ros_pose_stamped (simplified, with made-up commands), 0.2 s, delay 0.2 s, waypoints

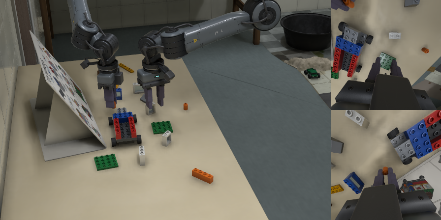R 253 -102 49, 0 0 -100, 94 35 0, 14. L 225 60 80, 0 0 -100, -85 52 0, 29. Base. Camera 1465 939 925, -72 -49 -50, -55 84 -3
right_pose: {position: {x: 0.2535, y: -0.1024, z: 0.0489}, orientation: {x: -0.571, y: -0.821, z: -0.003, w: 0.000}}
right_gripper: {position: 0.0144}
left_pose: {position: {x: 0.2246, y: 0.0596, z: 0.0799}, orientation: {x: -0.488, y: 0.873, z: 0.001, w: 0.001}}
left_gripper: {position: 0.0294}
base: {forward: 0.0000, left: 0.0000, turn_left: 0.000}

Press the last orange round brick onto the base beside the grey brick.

right_pose: {position: {x: 0.2820, y: -0.0782, z: 0.0995}, orientation: {x: -0.460, y: -0.888, z: -0.001, w: 0.001}}
right_gripper: {position: 0.0000}
left_pose: {position: {x: 0.1373, y: 0.0893, z: 0.0693}, orientation: {x: -0.558, y: 0.830, z: -0.001, w: 0.001}}
